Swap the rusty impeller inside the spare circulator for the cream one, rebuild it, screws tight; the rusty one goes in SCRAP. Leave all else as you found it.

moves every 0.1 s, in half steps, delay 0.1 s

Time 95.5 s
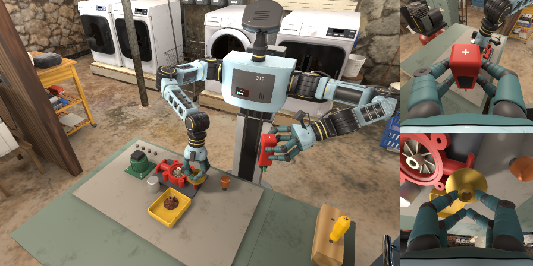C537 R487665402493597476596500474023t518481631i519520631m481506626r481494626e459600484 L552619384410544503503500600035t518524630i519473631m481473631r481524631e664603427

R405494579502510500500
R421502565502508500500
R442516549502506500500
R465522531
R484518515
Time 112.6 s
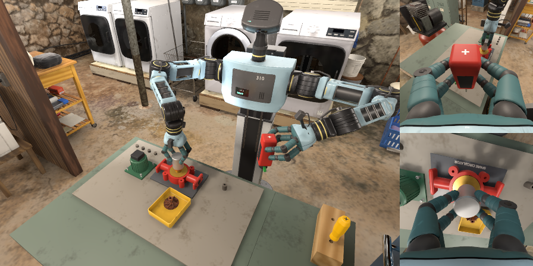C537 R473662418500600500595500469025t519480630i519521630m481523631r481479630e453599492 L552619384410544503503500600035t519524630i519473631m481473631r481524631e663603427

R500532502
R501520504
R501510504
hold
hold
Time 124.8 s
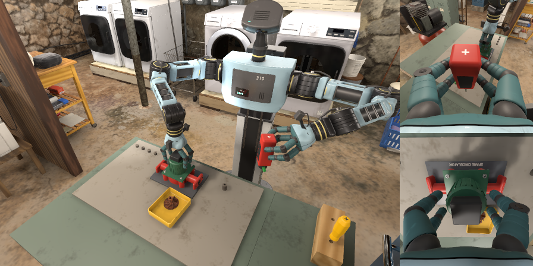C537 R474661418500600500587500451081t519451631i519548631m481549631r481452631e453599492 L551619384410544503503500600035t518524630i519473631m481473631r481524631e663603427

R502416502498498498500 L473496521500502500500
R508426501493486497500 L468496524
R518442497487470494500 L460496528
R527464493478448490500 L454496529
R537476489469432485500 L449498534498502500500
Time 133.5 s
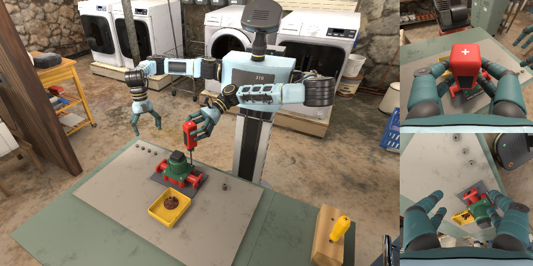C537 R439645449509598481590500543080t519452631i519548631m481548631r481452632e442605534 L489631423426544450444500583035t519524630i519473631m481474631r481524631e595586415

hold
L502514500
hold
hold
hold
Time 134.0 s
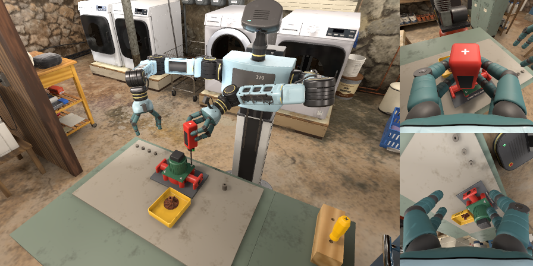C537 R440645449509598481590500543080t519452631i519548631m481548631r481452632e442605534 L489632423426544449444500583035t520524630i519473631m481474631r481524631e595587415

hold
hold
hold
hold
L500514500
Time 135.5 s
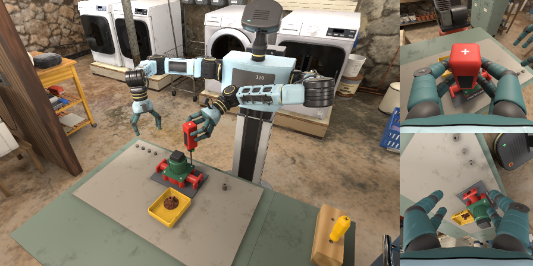C537 R440645449509598481590500543080t519452631i519548631m481548631r481452632e442605534 L489632423426544449444501583035t520524630i519473631m481474631r481524631e594587415

L502512500
hold
L502514500
hold
hold
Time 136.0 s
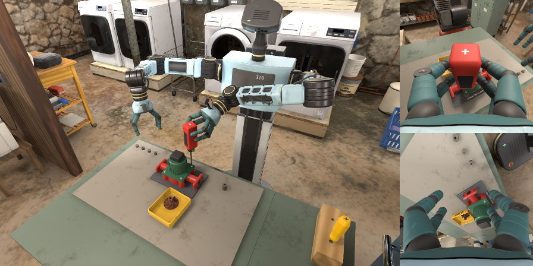C537 R440645449509598481590500543080t519452631i519548631m481548631r481452632e442605534 L489632423426544449444500583035t520524630i519473631m481474631r481524631e594587415

hold
hold
hold
hold
hold
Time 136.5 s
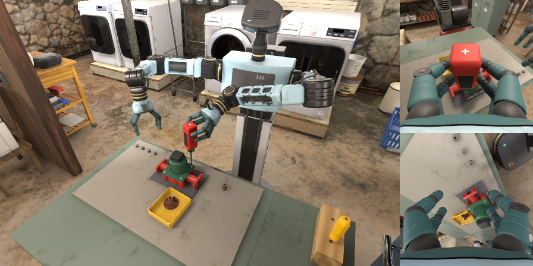C537 R439645449509598481590500543080t519452631i519548631m481548631r481452632e442605534 L489633423426544449443500582035t520524630i519473631m481474631r481525631e594587415

L502512502
hold
hold
hold
hold
L502514502
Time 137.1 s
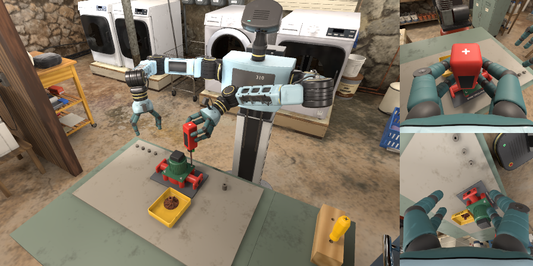C537 R440645449509598481590500543080t519452631i519548631m481548631r481452632e442605534 L489633423427544448442500582035t520525630i519474631m481475631r481525631e594587415

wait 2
L502508500502500498500
L500504502502494498500
L500500502502488498500
L500496502502486500500
L500490502502488500500
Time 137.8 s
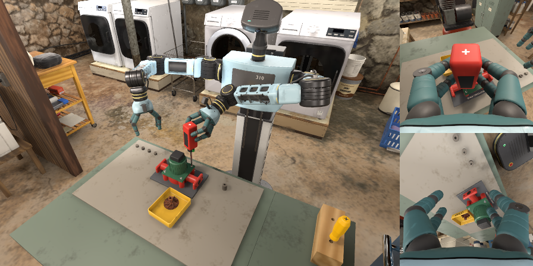C537 R439645449509598481590500543080t519452631i519548631m481548631r481452632e442605534 L489633423429544445439501579035t520525630i519474631m481474631r481525631e592587416

L502482502500492500500
L505472503
L503466506500500502500e507480505
L497468517500506502500
L487476531500510500500
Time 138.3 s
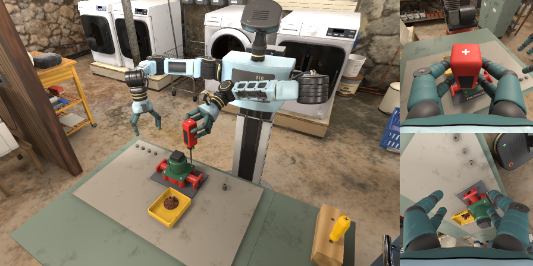C537 R439645449509598481590500543080t519452631i519548631m481548631r481452632e442605534 L488628423431545443436500577035t519525630i519474631m481474631r481525631e591584418

L470480546498516500500
L457482555498518500500
L442490547500516500500
L432498531
L435504514
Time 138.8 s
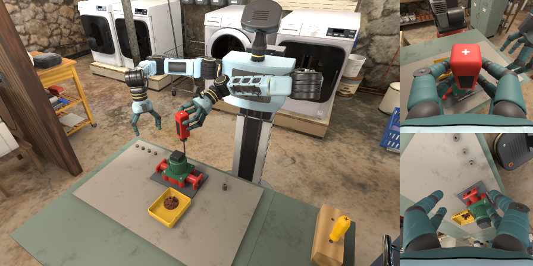C537 R439645449509598481590500543080t519452631i519548631m481548631r481452632e442605534 L478626432426545450444501583035t519525630i519474631m481474631r481525631e583584421

L446506506
L468510502
L486510503
hold
hold
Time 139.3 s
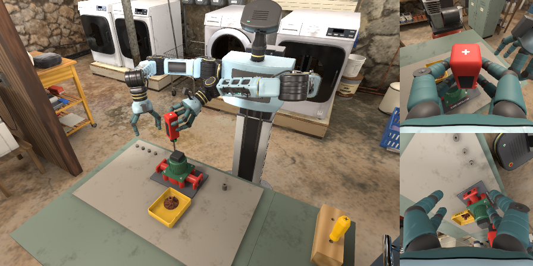C537 R439645449509598481590500543080t519452631i519548631m481548631r481452632e442605534 L471628433426545450445501583035t519525630i519474631m481474631r481525631e578586424

L504500501
hold
hold
hold
L504506499
L506512499
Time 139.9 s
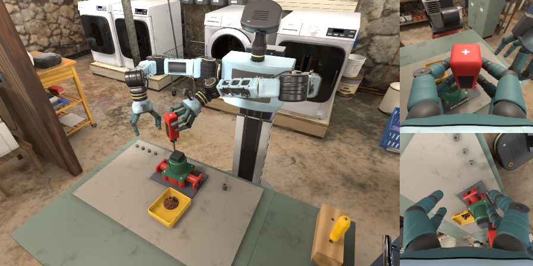C537 R439645449509598481590500543080t519452631i519548631m481548631r481452632e442605534 L471628433426545450445500583035t519525630i519474631m481474631r481525631e577587424

L506516499
L506516499
L504514501
L504514501
L504512501
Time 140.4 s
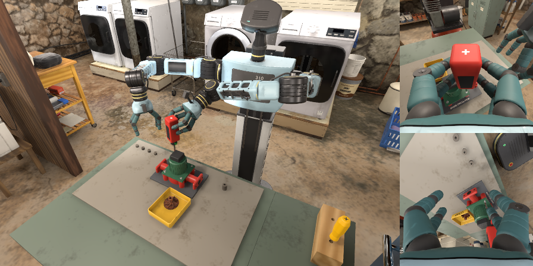C537 R439645449509598481590500543080t519452631i519548631m481548631r481452632e442605534 L471631432426545450445500583035t519525630i519474631m481474631r481525631e577588423

L502516502
hold
L500516500
hold
hold
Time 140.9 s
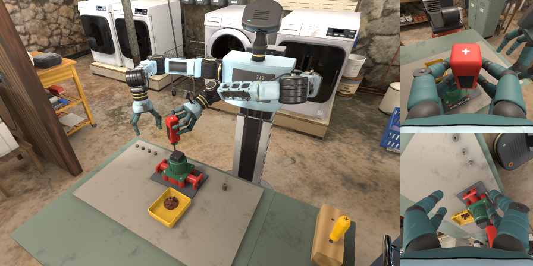C537 R440645449509598481590500543080t519452631i519548631m481548631r481452632e442605534 L471632433425544450445500583035t520525630i519474631m481474631r481525631e577589423

hold
hold
hold
hold
hold
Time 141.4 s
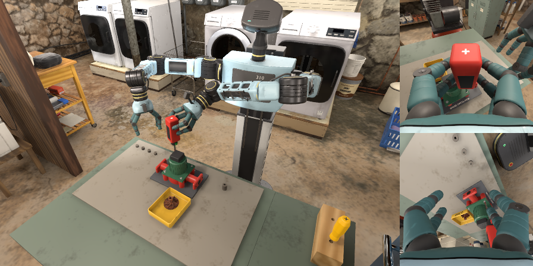C537 R440645449509598481590500543080t519452631i519548631m481548631r481452632e442605534 L471632433425544450445500583035t520525630i519474631m481474631r481525631e577589423

hold
hold
L502514500
hold
hold
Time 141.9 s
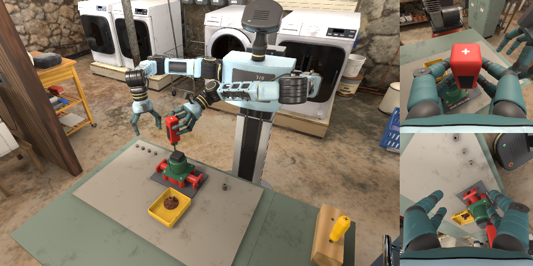C537 R440645449509598481590500543080t519452631i519548631m481548631r481452632e442605534 L471632433425544450445501583035t520525630i519474631m481474631r481525631e577589423

L500514500
hold
L500514500
hold
hold
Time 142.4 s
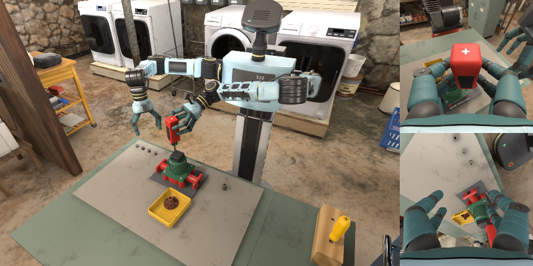C537 R440645449509598481590500543080t519452631i519548631m481548631r481452632e442605534 L471632433425544450445501583035t520525630i519474631m481474631r481525631e577589424

L502514498
hold
hold
L502514500
hold
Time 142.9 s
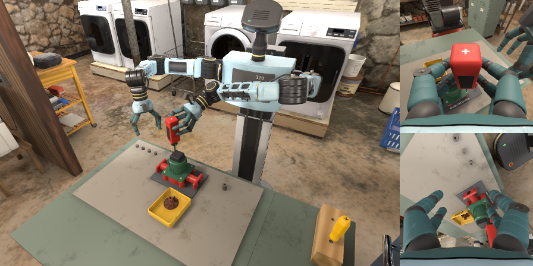C537 R440645449509598481590500543080t519452631i519548631m481548631r481452632e442605534 L471632433425544450445500583035t520525630i519474631m481474631r481525631e577589423

L500514500
hold
hold
L502514500
hold
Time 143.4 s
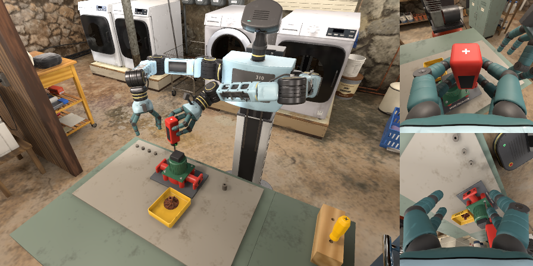C537 R439645449509598481590500543080t519452631i519548631m481548631r481452632e442605534 L471633433426544449444500583035t520525630i519474631m481475631r481526631e576589424

hold
L502508500500498498500
L502504502500494498500
L500500502500488500500
L500496502500486500500
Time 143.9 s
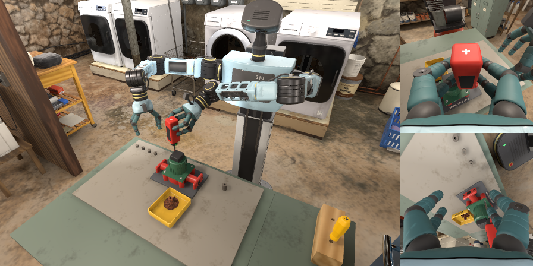C537 R440645449509598481590500543080t519452631i519548631m481548631r481452632e442605534 L471633433428544447441501581035t520525630i519474631m481475631r481526631e575589425

L500490502500488500500
L502482502500492500500
L504472501
L504466501500502500500
L491468494498506500500
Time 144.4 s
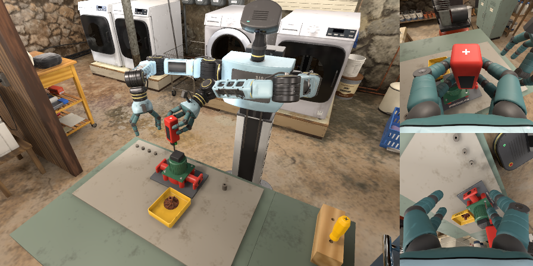C537 R439645449509598481590499543080t519452631i519548631m481548631r481452632e442605534 L470631432432545442435501576035t520525630i519474631m481475631r481526631e573588427

L475474484498510500500
L457482467498514502500
L449486454500518502500
L460492438
L477498429e506510491
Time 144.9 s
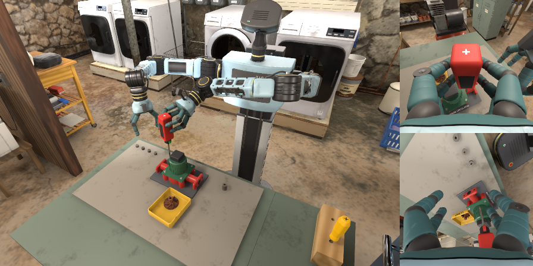C537 R439645449509598481590500543080t519452631i519548631m481548631r481452632e442605534 L464626428428545447441501581035t520525630i519474631m481475631r481526631e573588427

L494504432498504500500
L502506445
L506508464
L505508483
hold
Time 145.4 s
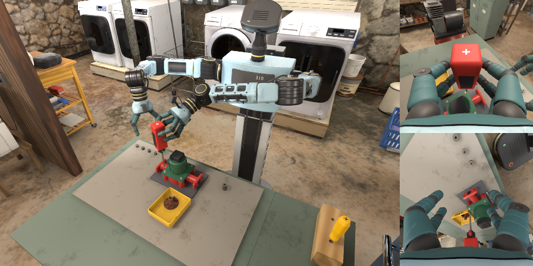C537 R439645449509598481590500543080t519452631i519548631m481548631r481452632e442605534 L461627415426545450444501583035t520525630i519474631m481475631r481526631e575590424

L504504501
hold
hold
hold
L503504504
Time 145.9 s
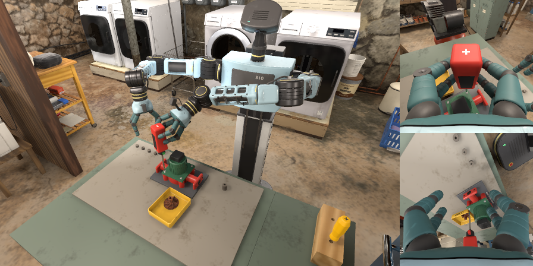C537 R439645449509598481590500543080t519452631i519548631m481548631r481452632e442605534 L461628415426545450444501583035t520525630i519474631m481475631r481526631e575591424

L503510506
L503514506
L505514505
L505514503
L505514503
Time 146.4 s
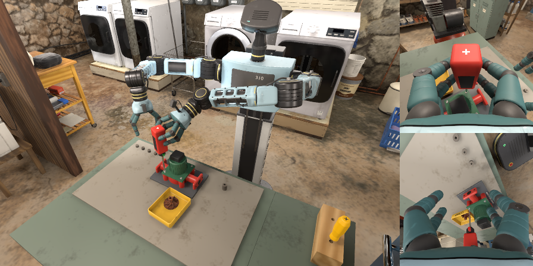C537 R439645449509598481590500543080t519452631i519548631m481548631r481452632e442605534 L460631415426545450444501583035t520525630i519474631m481475631r481526631e575592424

L504512501
L502516502502500500500
hold
hold
hold
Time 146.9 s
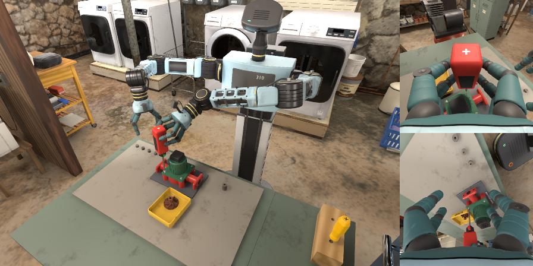C537 R440644449509598481590500543080t519452631i519548631m481548631r481452632e442605534 L461631416426544449444501583035t520525630i519474631m481475631r481526631e575593424

hold
hold
hold
hold
L502514500
